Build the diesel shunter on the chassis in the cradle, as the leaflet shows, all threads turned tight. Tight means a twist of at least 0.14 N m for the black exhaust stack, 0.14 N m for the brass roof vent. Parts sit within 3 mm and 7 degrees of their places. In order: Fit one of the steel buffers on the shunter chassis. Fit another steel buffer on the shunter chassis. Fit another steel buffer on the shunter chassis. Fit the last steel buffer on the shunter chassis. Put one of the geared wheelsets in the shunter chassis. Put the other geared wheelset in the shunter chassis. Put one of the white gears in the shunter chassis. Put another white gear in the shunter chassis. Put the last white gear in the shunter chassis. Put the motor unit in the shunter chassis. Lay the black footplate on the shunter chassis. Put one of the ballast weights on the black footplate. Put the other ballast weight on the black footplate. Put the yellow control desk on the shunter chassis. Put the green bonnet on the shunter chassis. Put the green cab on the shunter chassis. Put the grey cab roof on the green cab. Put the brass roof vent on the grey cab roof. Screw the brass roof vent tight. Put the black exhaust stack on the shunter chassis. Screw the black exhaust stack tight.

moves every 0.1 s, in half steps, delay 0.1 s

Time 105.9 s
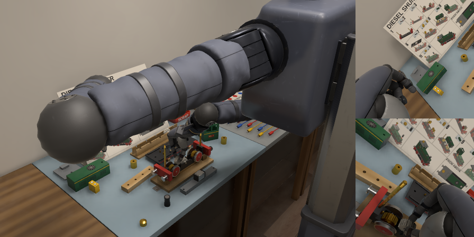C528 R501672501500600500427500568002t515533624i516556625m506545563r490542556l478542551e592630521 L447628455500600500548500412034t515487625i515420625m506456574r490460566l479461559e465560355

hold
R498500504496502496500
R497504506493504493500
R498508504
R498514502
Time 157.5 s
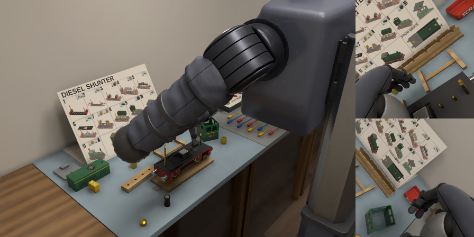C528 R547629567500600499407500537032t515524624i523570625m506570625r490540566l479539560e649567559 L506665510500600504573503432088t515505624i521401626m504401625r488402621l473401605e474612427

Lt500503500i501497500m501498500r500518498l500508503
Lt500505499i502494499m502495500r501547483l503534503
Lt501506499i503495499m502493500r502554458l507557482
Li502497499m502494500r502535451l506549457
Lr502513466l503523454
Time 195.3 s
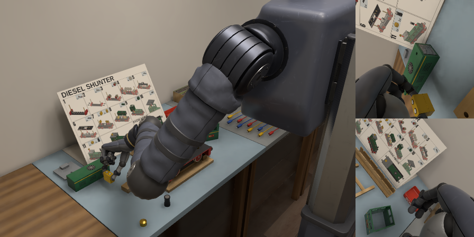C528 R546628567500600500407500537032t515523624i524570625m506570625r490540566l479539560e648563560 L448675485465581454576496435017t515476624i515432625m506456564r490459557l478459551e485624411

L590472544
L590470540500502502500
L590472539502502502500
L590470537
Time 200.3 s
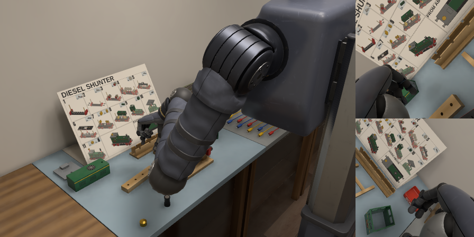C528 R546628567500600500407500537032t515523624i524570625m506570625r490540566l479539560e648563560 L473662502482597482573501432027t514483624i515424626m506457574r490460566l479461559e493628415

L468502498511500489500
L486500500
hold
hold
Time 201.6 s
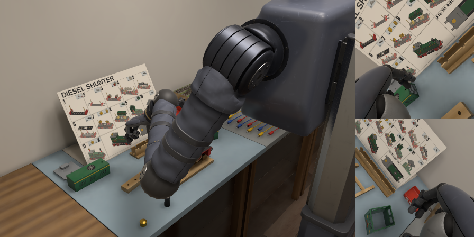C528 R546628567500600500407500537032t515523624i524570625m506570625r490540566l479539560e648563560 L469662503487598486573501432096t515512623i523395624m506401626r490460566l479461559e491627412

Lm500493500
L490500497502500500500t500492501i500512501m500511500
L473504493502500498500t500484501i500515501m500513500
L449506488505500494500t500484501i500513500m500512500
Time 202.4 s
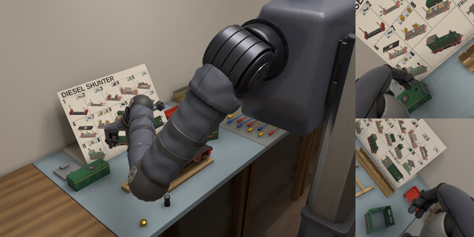C528 R546628567500600500407500537032t515523624i524570625m506570625r490540566l479539560e648563560 L447665498493599493573500432068t515494625i523411625m506411625r490460565l479461559e483622405

L396518476509500491500t500499500m500501500r500500501l500500501
L398520476509500493500t500494500i500502500m500504500r500500499l500500499
L406522477509500493500t500499500i500501500m500501500r500501500l500500501
L431526484t500495500i500504500m500503500r500500499l500500499
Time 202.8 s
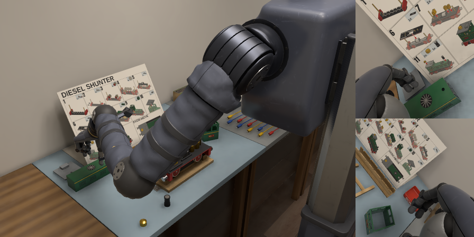C528 R546628567500600500407500537032t515523624i524570625m506570625r490540566l479539560e648563560 L425670493499600499573500432062t515490625i523413625m506414625r490460565l479461559e476617403

L469534492502500498500t500502500i500501500m500499500r500500501l500500501
L496532500t500502500
L504516500i500499500m500499500
hold
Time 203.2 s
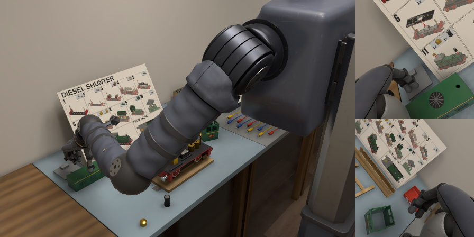C528 R546628567500600500407500537032t515523624i524570625m506570625r490540566l479539560e648563560 L421675492500600500573500432063t515492625i523414625m506413625r490460566l479461560e476617404

hold
hold
L500510500
L500520502e500500504
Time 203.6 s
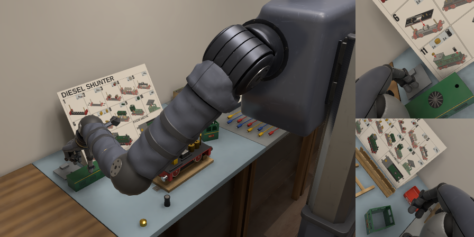C528 R546628567500600500407500537032t515523624i524570625m506570625r490540566l479539560e648563560 L421676492500600500573500432063t515492625i523414625m506413625r490460566l479461560e476617404

L502528502e501502506
L498530500
L500530500
L500524500
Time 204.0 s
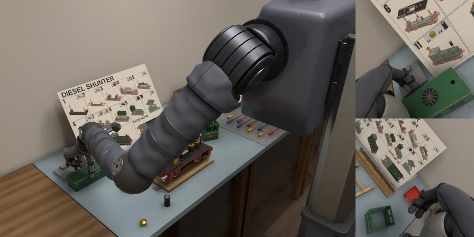C528 R546628567500600500407500537032t515523624i524570625m506570625r490540566l479539560e648563560 L421683492500600500573500432063t515492625i523414625m506413625r490460566l479461560e477618406

hold
hold
L500500500
Lt500496500i500505500m500505500
hold
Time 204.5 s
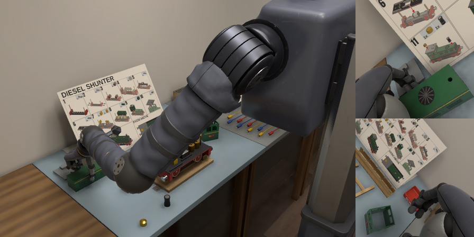C528 R546628567500600500407500537032t515523624i524570625m506570625r490540566l479539560e648563560 L421684492500600500573500432063t515492625i523414625m506414625r490460566l479461560e477618407

Li500505500m500505500
Lt500496500i500505500m500505500
Lt500496500i500505500m500505500
Li500505500m500505500
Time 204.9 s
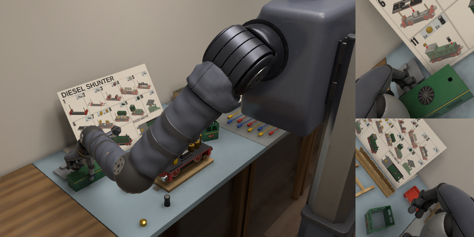C528 R546628567500600500407500537032t515523624i524570625m506570625r490540566l479539560e648563560 L421684492500600500573500432052t515487625i523421626m506420625r490460566l479461560e477618407

Lt500496500i500505500m500505500
Lt500501500i500501500m500505500
Lt500494499i500502499m500502499r500500499l500500499
Lt500487498i500505499m500504498r500500497l501500497
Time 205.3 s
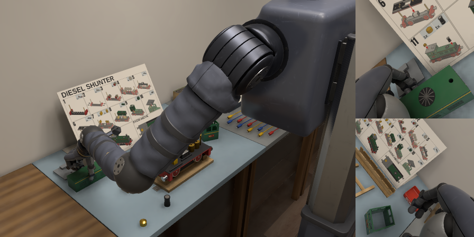C528 R546628567500600500407500537032t515523624i524570625m506570625r490540566l479539560e648563560 L421684492500600500573500432048t515487625i524424625m506425626r490460566l479461560e477618407

Lt501480497i499508499m500506498
Lt501483497m500507498r500500497l501499497
Lt501482497i499510498m500509498r500500497l501500497
Lr500500497
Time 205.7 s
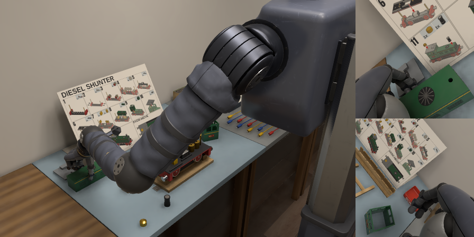C528 R546628567500600500407500537032t515523624i524570625m506570625r490540566l479539560e648563560 L421684492500600500573500432045t515484624i523424625m506424625r490460562l479461556e477618407

Lr500500497l500500498
hold
Li499510499r500500497l500500498
L500492500
L500480500r499499498l500499498
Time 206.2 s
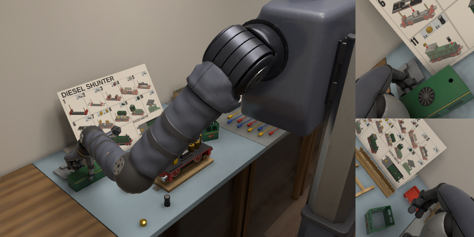C528 R546628567500600500407500537032t515523624i524570625m506570625r490540566l479539560e648563560 L421684492500600500573500432045t515484624i524425625m506424625r491460559l479461553e477618407

L508468501
L520458504
L545456509t502482497r500499499l500499499
L575460517
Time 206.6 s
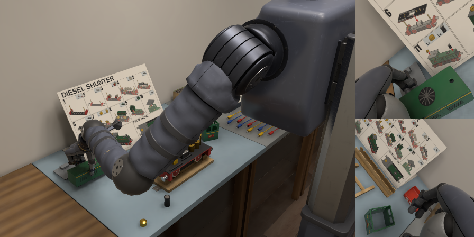C528 R546628567500600500407500537032t515523624i524570625m506570625r490540566l479539560e648563560 L424677493500600500573500432045t515484624i524425626m506424625r490459557l479460552e477618404

L594464523
L600466524r500499499l500499500
L602468524
L602470524
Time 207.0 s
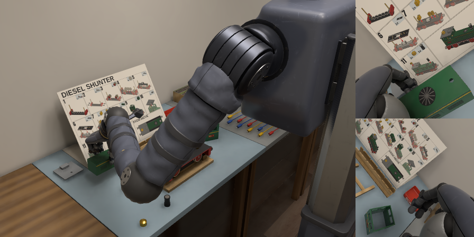C528 R546628567500600500407500537032t515523624i524570625m506570625r490540566l479539560e648563560 L445669498500600500573500432045t516484624i524425626m506424625r490458556l478458551e484623403

L600468522e529518511
L602468520e530516516
L602468520e534518522
L602470520
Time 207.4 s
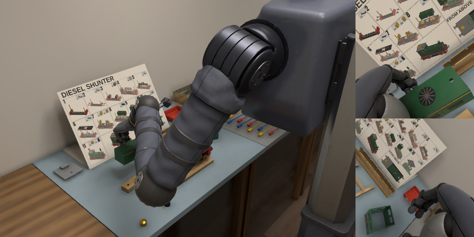C528 R546628567500600500407500537032t515523624i524570625m506570625r490540566l479539560e648563560 L467662503500600500573500432045t516484624i524425626m506424625r490458556l478458551e492627406

L600468520
L601468518
L601468516
L601462514
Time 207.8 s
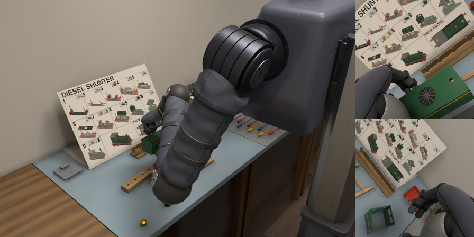C528 R546628567500600500407500537032t515523624i524570625m506570625r490540566l479539560e648563560 L490655507500600500573500432045t516484624i524425626m506424625r490458556l478458551e501631414

L589468512
L573484510
L548506505e521504512
L520526502e506502497
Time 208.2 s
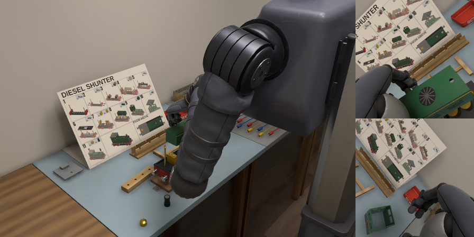C528 R547628567500600500407500537032t515523624i524570625m506570625r490540566l479539560e648563560 L508650510500600500573500432045t516484624i524425626m506424625r490458556l478458551e509633420

L502534500e501502488
L498536500e502502486
L500536500e502502486
L500534500
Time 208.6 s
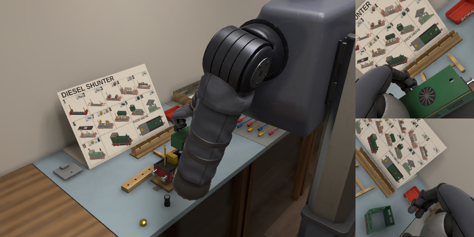C528 R546628567500600500407500537032t515523624i524570625m506570625r490540566l479539560e648563560 L509657510500600500573500432045t516484624i524425626m506424625r490458556l478458551e510633417

L500524498
L500510498
hold
hold
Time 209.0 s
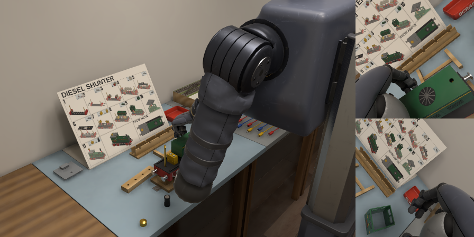C528 R546628567500600500407500537032t515523624i524570625m506570625r490540566l479539560e648563560 L509662510500600500573500432045t516484624i524425626m506424625r490458556l478458551e510634416

L498500502498498502500
L498502502496498504500
hold
L500502500
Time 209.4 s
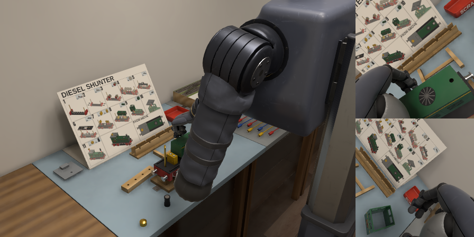C528 R546628567500600500407500537032t515523624i524570625m506570625r490540566l479539560e648563560 L509662510498600498574500432045t516484624i524425626m506424625r490458556l478458551e510634417

L500508500
L500516498
L500520498
L500520500
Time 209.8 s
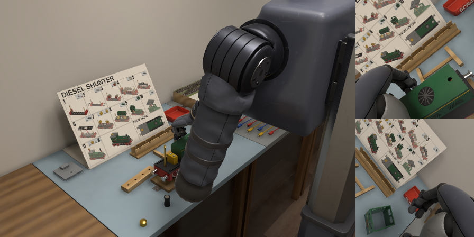C528 R546628567500600500407500537032t515523624i524570625m506570625r490540566l479539560e648563560 L509665510499600498574500432045t516484624i524425626m506424625r490458556l478458551e511634416

L500512500
hold
hold
hold
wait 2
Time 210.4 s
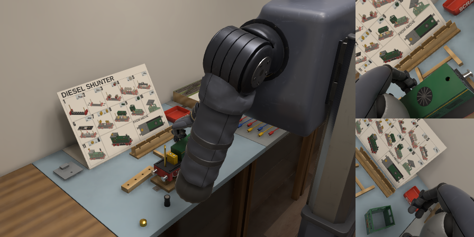C528 R546628567500600500407500537032t515523624i524570625m506570625r490540566l479539560e648563560 L509666510499600498574500432045t515485624i523425625m506425625r490458556l478458551e511634416

L500504500496500502500
L502500502492502501500
L502496502492502501500
L502494502492502499500
L502494502
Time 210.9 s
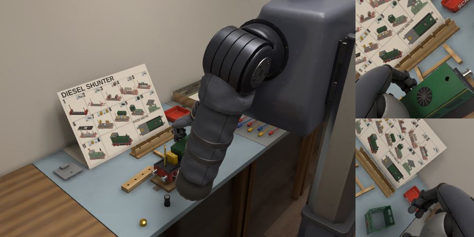C528 R546628567500600500407500537032t515523624i524570625m506570625r490540566l479539560e648563560 L509665510498600494573497432045t515485624i523425625m506425625r490458556l478458551e511633419

hold
hold
hold
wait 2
L500504500498502502500
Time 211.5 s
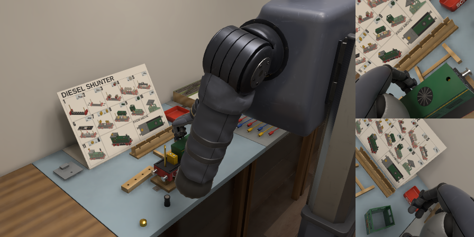C528 R546628567500600500407500537032t515523624i524570625m506570625r490540566l479539560e648563560 L509665510498600492573496432045t516485624i523425625m506425625r490458556l478458551e511633420

L500510500
L498514500498500502500
L498518498498500502500
L500516500498500502500
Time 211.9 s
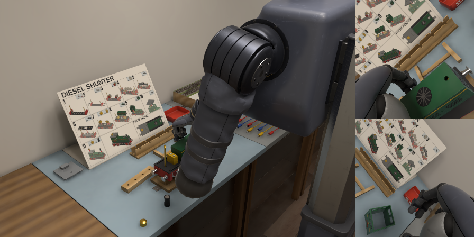C528 R547628566500600500407500537032t515523624i524570625m506570625r490540566l479539560e648563560 L509666510497600492572496431045t515485624i523425625m506425625r490458556l478458551e511633420

hold
hold
hold
hold
hold
hold
hold
hold
hold
hold
hold
hold
hold
hold
hold
hold
hold
hold
Lt501482497i500509498r500499500
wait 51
L502506498498500502500
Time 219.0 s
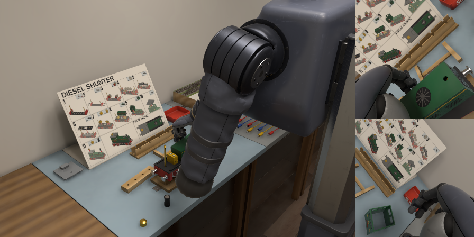C528 R547628566500600500407500537032t515523624i524570625m506570625r490540566l479539560e648563560 L509666510496600491573497431045t515485624i524426625m506426625r490457556l478458551e511633420

L504500500495502506500
L504496500495502507500t502481497m500507499
L506492501497500508500
L504492502
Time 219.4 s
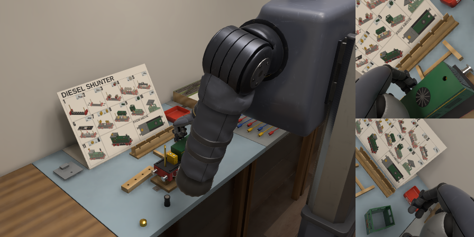C528 R546628567500600500407500537032t515523624i524570625m506570625r490540566l479539560e648563560 L509665510492599488573498431045t516485624i524425625m506425625r490457556l478458551e512633422

hold
L500498500
hold
L500500500
L500504500500500496500
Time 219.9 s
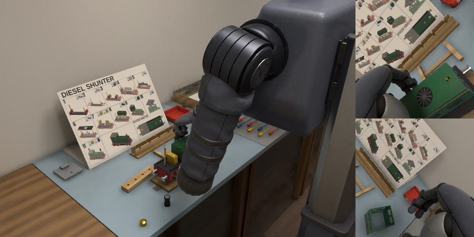C528 R546628567500600500407500537032t515523624i524570625m506570625r490540566l479539560e648563560 L510665510491599488573498431045t516485624i524425625m506425625r490457556l478458551e512633422

L498508500501500492500
L498512500501500494500
L498514500502500496500
L498510500502500496500
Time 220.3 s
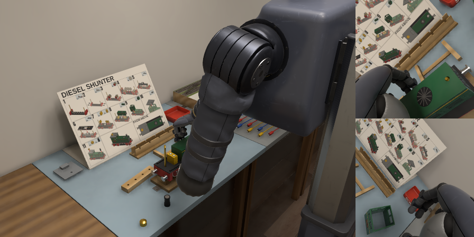C528 R546628567500600500407500537032t515523624i524570625m506570625r490540566l479539560e648563560 L509667510495599489572496431045t516485624i524425625m506425625r490457556l478458551e512633421

hold
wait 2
L500500500500500500500
hold
hold
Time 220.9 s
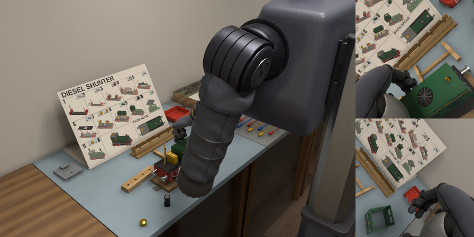C528 R546628567500600500407500537032t515523624i524570625m506570625r490540566l479539560e648563560 L509667511496599490572496431045t516485624i524425625m506425625r490457556l478458551e511633420

hold
L500500500
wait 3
Lt501487499i499506499m500505499
Lt500496500i500502500m500502500
Lt500501500i500499500m500499500
Lt500502500i500498500m500497500
Lt500503500i500496500m500496500
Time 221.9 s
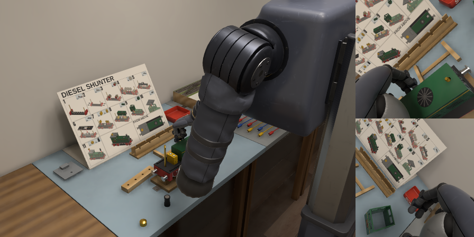C528 R546628567500600500407500537032t515523624i524570625m506570625r490540566l479539560e648563560 L509667511496599490572496431049t516488624i524424625m506424625r490457556l478458551e511633420

Lt500504500i500495500m500495500
Lt500505500i500493500m500493500r500502504l500500503
Lt499502500r500501504l501502505
Lr500502507l501503504
